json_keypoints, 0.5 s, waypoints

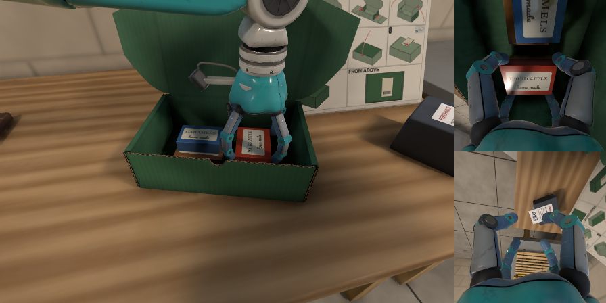R 425 -328 1089, 1 0 -100, 97 -26 1, 56, tips 0 -34 123, 34 0 123, 0 35 123, -34 0 123. L 458 1 809, 0 0 -100, 69 72 0, 89, tips 0 52 123, 51 0 123, 0 -50 123, -50 0 124. Base. Head 7 42. Camera 160 10 1050, 74 9 -67, 12 -99 0
{"right": {"points": [424.3, -328.1, 1208.7, 388.6, -318.2, 1088.5, 461.6, -337.7, 1089.0], "thumb": [0.0, -34.4, 122.7], "index": [34.0, 0.0, 122.6], "middle": [0.0, 34.6, 122.7], "ring": [-34.2, 0.0, 123.4]}, "left": {"points": [458.2, 0.7, 929.0, 495.8, 39.9, 809.1, 420.6, -38.3, 809.0], "thumb": [0.0, 51.8, 123.2], "index": [50.8, 0.0, 123.3], "middle": [0.0, -50.2, 123.2], "ring": [-50.0, 0.0, 123.5]}, "base": [0.0, 0.0, 0.000], "head": [0.122, 0.731]}

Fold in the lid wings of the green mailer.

{"right": {"points": [424.0, -328.0, 1208.9, 388.1, -318.1, 1088.7, 461.7, -337.7, 1089.2], "thumb": [0.0, -35.0, 122.8], "index": [34.0, 0.0, 122.7], "middle": [0.0, 34.7, 122.4], "ring": [-34.9, 0.0, 123.0]}, "left": {"points": [457.9, 0.0, 1014.1, 497.9, 41.9, 894.2, 417.7, -41.5, 894.1], "thumb": [0.0, 55.5, 123.1], "index": [55.4, 0.0, 123.2], "middle": [0.0, -54.2, 123.2], "ring": [-54.7, 0.0, 123.4]}, "base": [0.0, 0.1, 0.000]}
